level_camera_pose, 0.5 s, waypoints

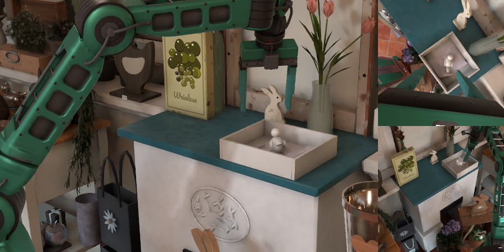R 173 473 1484, -1 97 26, 100 0 7, 100. Camera 632, -1 33 94, 100 3 0
R543618621499597526600500507100

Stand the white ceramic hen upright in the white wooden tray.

done
